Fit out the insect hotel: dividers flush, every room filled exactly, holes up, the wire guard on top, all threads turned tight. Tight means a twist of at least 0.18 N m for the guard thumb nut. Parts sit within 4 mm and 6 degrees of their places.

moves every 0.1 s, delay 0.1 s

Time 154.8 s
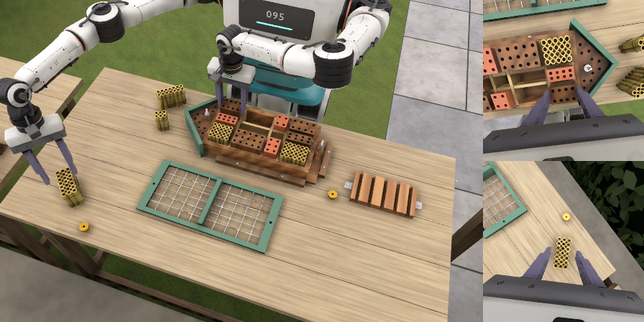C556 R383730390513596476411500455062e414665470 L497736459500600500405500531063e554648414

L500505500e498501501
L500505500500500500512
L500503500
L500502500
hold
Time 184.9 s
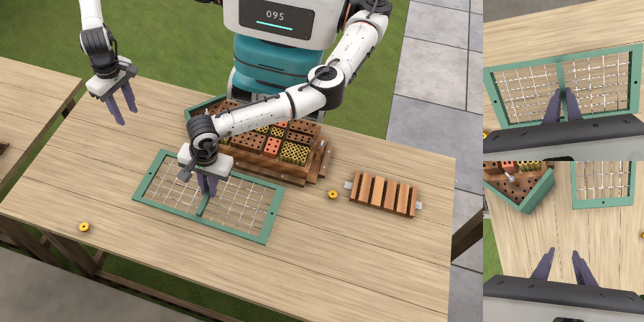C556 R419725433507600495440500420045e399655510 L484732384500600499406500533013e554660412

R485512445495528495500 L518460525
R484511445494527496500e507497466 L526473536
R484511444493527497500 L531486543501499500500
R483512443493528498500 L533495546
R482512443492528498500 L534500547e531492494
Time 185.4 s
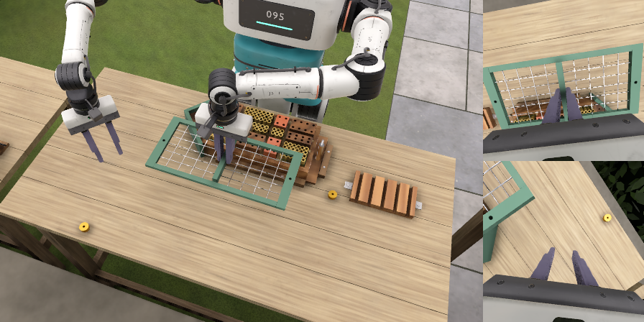C556 R410732402509598481408501462045e404655489 L498718404499600499405499532013e574649406

R481512443492528499500 L534501548e527491497
R481511443492528500500 L534501549501499499500e523494498
R481511443492528501500 L534501547e520494499
R482510447492526501500 L531502543e516495500
R483510454493523502500 L526504538e511497500
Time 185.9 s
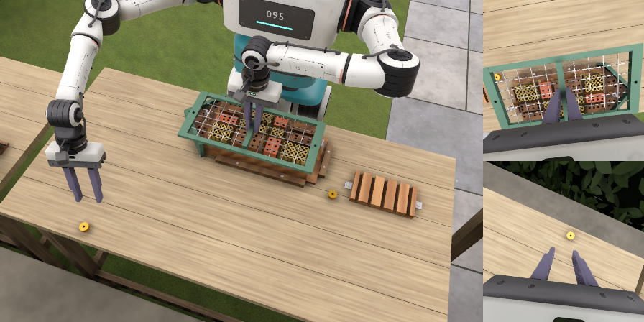C556 R401739371497594466401501513045e417662466 L516719430499600499405500531013e587645406

R487511468495517502500 L517510526e505502499
R493512481496509502500 L508515513e501506498
R496508492498504501500 L502511505
R498502497
hold
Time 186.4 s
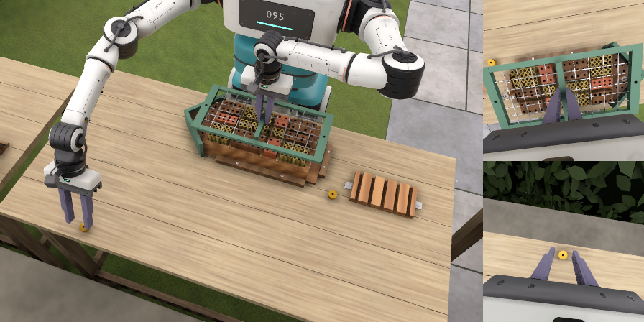C556 R397743362489592463405501530045e426667457 L521724437500600500405500531013e588646405

R500500500 L500500500
hold
L500501500
L500503500500499500500
L500504500
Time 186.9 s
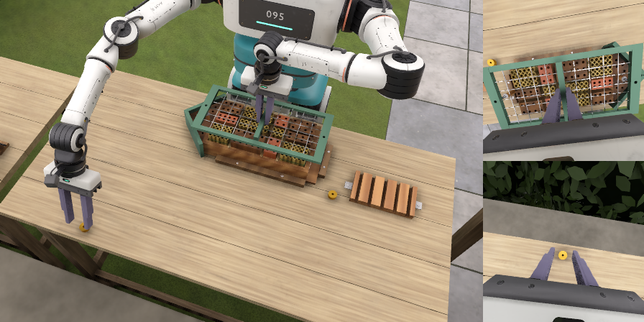C556 R397743361489592463404500530045e426667457 L521725437500600500405500530013e588647405

L500505500
L500505500
L500505500
L500505500
L500505500
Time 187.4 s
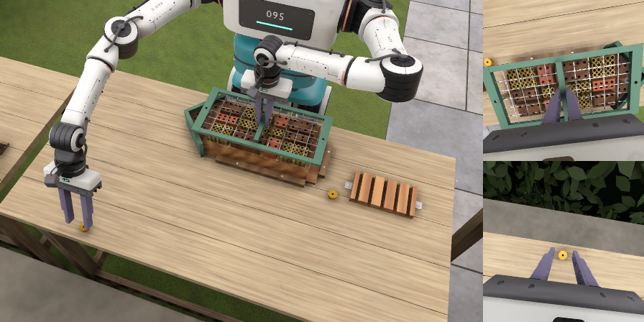C556 R397743361489592463404500530045e426667457 L521728437500600500405500530013e587648405

L500505500
L500505500
L500505500500500500517
L500505500
L500503500
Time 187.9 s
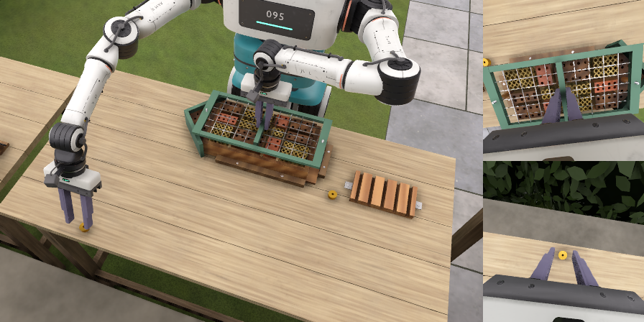C556 R397743361489592463404500530045e426667457 L521731437500600500405500530013e587650404

L500501500
hold
hold
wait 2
R500506501
R500512501
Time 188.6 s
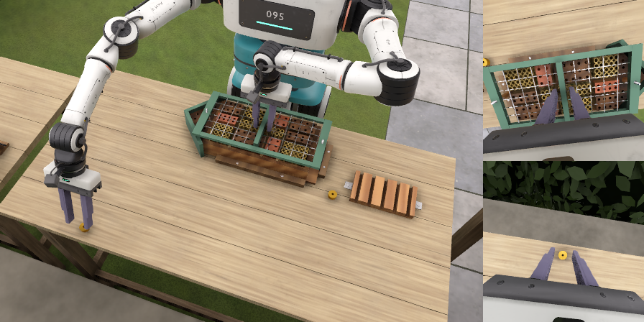C556 R397744362489592463404500530045e426668457 L521731437500600500405500530030e587650404

R500515501
R500514500
R500514500500500501500
R501512500500500501469
R500507500
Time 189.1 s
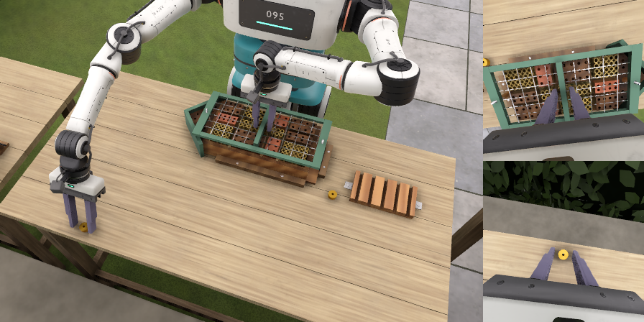C556 R397752362488592463404500530045e427672457 L521731437500600500405500530030e587650404

R499502500
hold
hold
hold
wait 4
R500489500 L501491499
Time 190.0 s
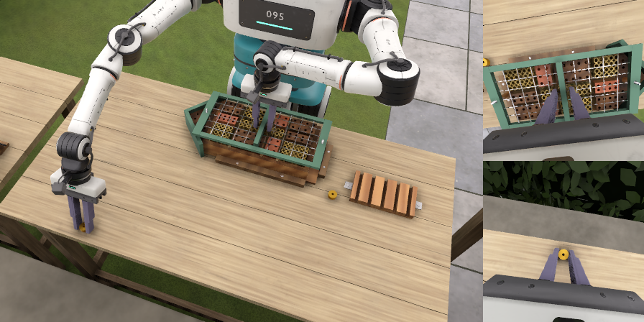C556 R397752362488592463404500530025e428673457 L521731437500600500405500530030e587650404

R500475500 L503480497500498500500
R501460501 L512474490500493500500
R504451503500498500500 L522474480500487500515e534486504
R513448512500490500500 L532484470500481500500e545491506
R524453523500482499500 L540495464501476500500
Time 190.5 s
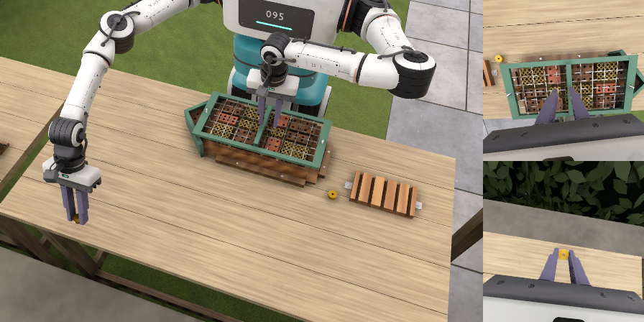C556 R399733363489592462404499526025e420659463 L528720430499600499401499516030e602645406

R534471534501474499500 L543499462501474499500
R542488541501469499500 L543500461500474499500
R544497543500467499500 L542500460499475499500
R545499544501466499500e482499536 L542500460499475499500e539506518
R545501545501466499500e487501530 L542502461500474499500e535506518
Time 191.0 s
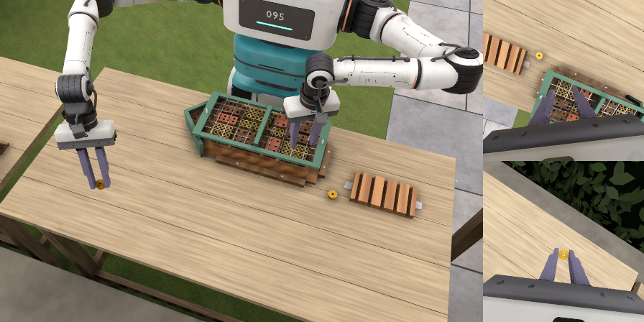C556 R419722384509592461404499474025e406653486 L552719409499600500405500467045e629649415

R544501545501467499500e489504527 L541507462500475499500e530508517
R544501546501467499500e492504522 L536521467499479499500
R544501546501466499500 L527535474499484499500
R544501546501466499500 L515543485500491500500
R543501547501466499500 L505543495500497500500
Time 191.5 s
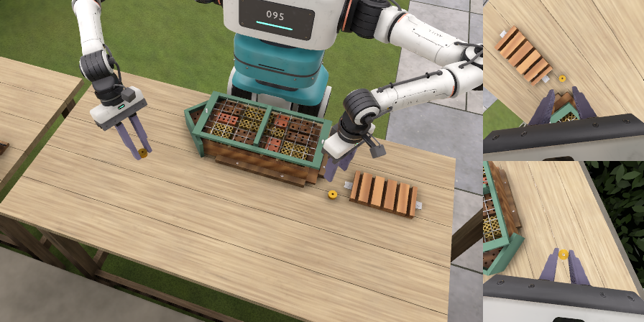C556 R443722409530592475438499422025e401655499 L571731392500600501426500433045e640657421

R542501547501466499500 L501534499
R542501547501466499500 L500523500499500500500
R542501547501467500500e501497498 L500512500
R541500547501467500500
R537500544501469499500
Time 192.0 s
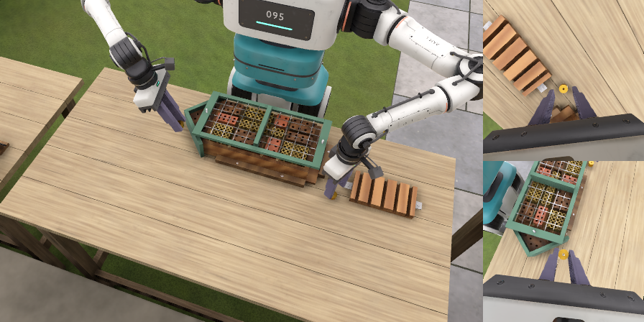C556 R465722435538592498497499400025e401655500 L571744391500600501427500432045e639661420

R533501539501472499500
R524505528501480499500
R514508516501489499500
R506506507500495500500
R502503502500498500500
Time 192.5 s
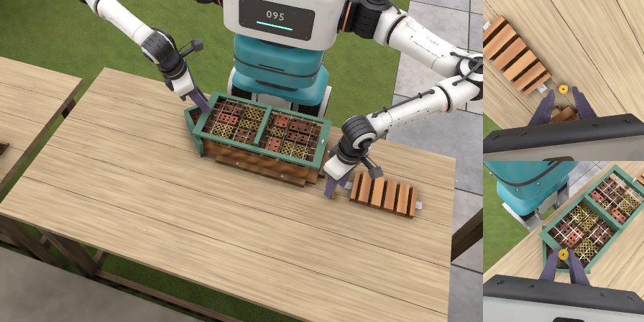C556 R478724451537592514535500406025e402656496 L571744391500600501426500432045e639661420

hold
hold
hold
R499502499
R499503499
